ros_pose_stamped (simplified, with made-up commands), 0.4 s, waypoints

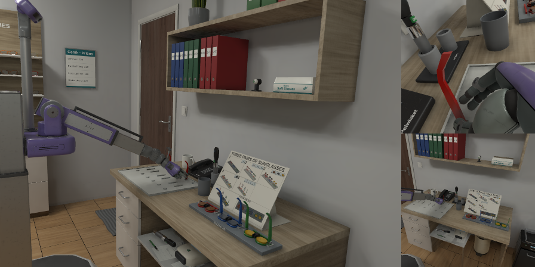R 793 -162 50, 79 7 -61, -2 -99 -13, 20, tips 15 30 122, 23 65 122, 6 65 123, -8 32 78, -18 32 70. Base. Camera -212 -1793 618, 56 82 -15, 83 -56 4
pose: {position: {x: 0.7929, y: -0.1621, z: 0.0496}, orientation: {x: -0.895, y: 0.038, z: -0.441, w: 0.056}}
gripper: {position: 0.0201}
thumb: {thumb_x: 0.0149, thumb_y: 0.0299, thumb_z: 0.1222}
index: {index_x: 0.0233, index_y: 0.0646, index_z: 0.1225}
middle: {middle_x: 0.0062, middle_y: 0.0653, middle_z: 0.1229}
ring: {ring_x: -0.0084, ring_y: 0.0316, ring_z: 0.0781}
little: {little_x: -0.0183, little_y: 0.0323, little_z: 0.0701}
base: {forward: 0.0000, left: 0.0000, turn_left: 0.000}

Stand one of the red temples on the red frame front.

pose: {position: {x: 0.8022, y: -0.1621, z: 0.0497}, orientation: {x: -0.895, y: 0.038, z: -0.442, w: 0.056}}
gripper: {position: 0.0185}
thumb: {thumb_x: 0.0148, thumb_y: 0.0319, thumb_z: 0.1221}
index: {index_x: 0.0233, index_y: 0.0655, index_z: 0.1227}
middle: {middle_x: 0.0061, middle_y: 0.0633, middle_z: 0.1229}
ring: {ring_x: -0.0084, ring_y: 0.0315, ring_z: 0.0775}
little: {little_x: -0.0177, little_y: 0.0322, little_z: 0.0698}
